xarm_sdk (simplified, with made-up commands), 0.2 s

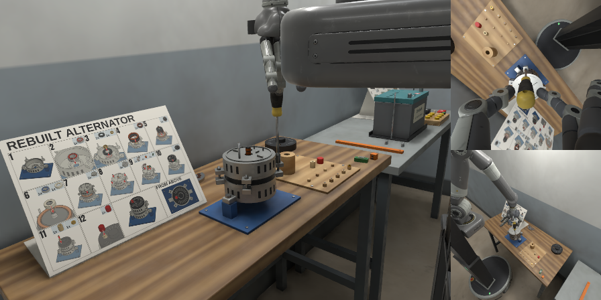R 323 -270 314, 0 0 -100, -51 86 0, 42, tips 0 -34 176, 30 122 159, 0 32 178, -30 124 157. Base. Camera 21 530 433, 47 -82 -31, -88 -48 -7
arm.set_servo_cartesian([323.5, -270.0, 313.5, -180.0, 0.0, -149.2])
arm.set_gripper_position(237)
arm.move_thumb(0.0, -34.1, 176.1)
arm.move_index(30.3, 122.4, 159.1)
arm.move_middle(0.0, 31.6, 177.6)
arm.move_ring(-30.3, 124.3, 156.8)
base.move(0.0, 0.0, 0.0)

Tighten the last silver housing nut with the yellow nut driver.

arm.set_servo_cartesian([323.7, -270.0, 313.5, -180.0, 0.0, -148.5])
arm.set_gripper_position(239)
arm.move_thumb(0.0, -34.6, 175.9)
arm.move_index(30.3, 125.7, 155.9)
arm.move_middle(0.0, 32.0, 177.7)
arm.move_ring(-30.3, 123.8, 157.4)
base.move(0.0, -0.1, 0.0)
